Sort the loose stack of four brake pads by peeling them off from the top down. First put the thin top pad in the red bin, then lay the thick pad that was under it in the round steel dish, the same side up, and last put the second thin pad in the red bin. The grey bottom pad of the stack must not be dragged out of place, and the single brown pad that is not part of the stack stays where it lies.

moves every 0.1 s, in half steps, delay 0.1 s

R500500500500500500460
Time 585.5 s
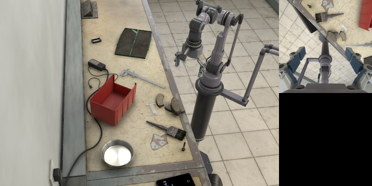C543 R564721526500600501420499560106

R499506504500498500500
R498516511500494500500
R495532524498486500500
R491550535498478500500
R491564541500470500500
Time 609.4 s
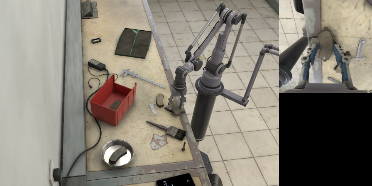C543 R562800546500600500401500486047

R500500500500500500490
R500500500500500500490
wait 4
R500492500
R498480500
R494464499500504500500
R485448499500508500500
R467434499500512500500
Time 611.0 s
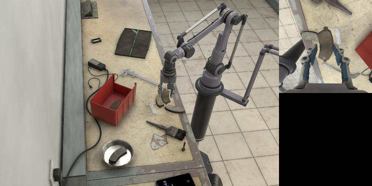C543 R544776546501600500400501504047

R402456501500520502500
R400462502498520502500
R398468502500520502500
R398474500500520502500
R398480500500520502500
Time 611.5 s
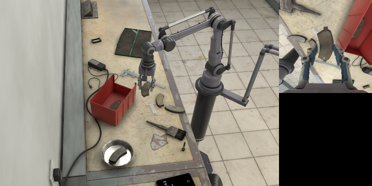C543 R517766547501600501403500523047

R396484501500520500500
R394492501500520500500
R396500503500520502500
R406508502498518502500
R422514501498514502500
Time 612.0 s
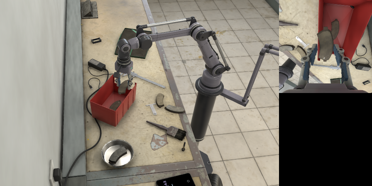C543 R489763547501600501408500540047

R445514500500510502500
R467512499500506500500
R485506499500504500500
hold
R500498500
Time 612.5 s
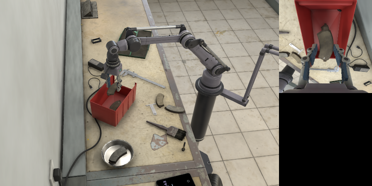C543 R479766547501600500412500547047

hold
R500500500
R501512504
R503528505
R503554505
R503576503
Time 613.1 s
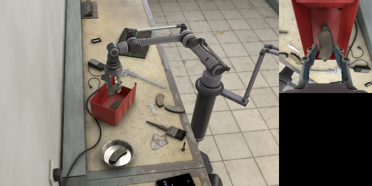C543 R479770548500600500412500547047

R501590504
R500594502
R500580500
R502560500
R502542500
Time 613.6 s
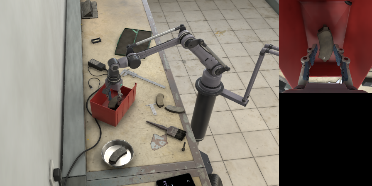C543 R479793548500600500412500547047

R500530500
R500518500
R500510500
hold
hold
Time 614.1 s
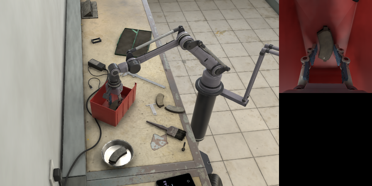C543 R479800548500600501412500547047

hold
R500500500
R500504500
R500508500
R500498500
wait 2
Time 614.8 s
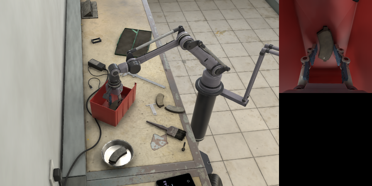C543 R479800548500600501412500547047

hold
hold
hold
R500500500500500500519
hold
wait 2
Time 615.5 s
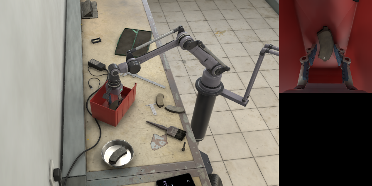C543 R479800548500600500412500547059

hold
R500490500
R500476500
R500452500
R500428500
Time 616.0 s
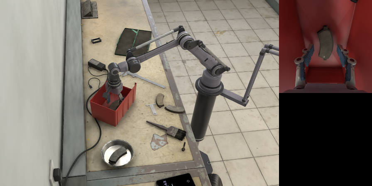C543 R479798548500600500412500547067

R500410500498500502500
R500402500
R500398500500500500500
R500396500500500500540
R500406500
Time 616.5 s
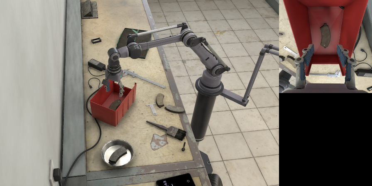C543 R479777548500600500412500547067

R500422500
R498442500
R498464500
R500482500
hold
